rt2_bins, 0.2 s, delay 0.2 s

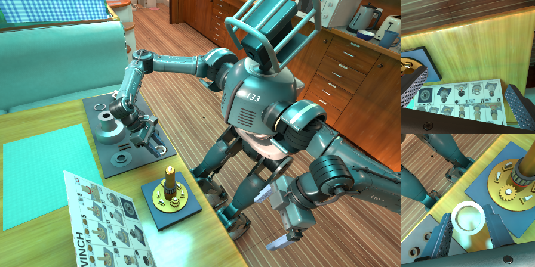R 404 -75 152, -42 38 -82, 66 75 1, 43. L 317 358 253, 29 -17 -94, 50 86 -1, 110. Base. Camera 630 449 772, -45 -57 -68, -83 55 9

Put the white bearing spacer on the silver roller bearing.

0 135 161 151 128 128 129 178 128 128 128 128 128 128 0 128 128 128
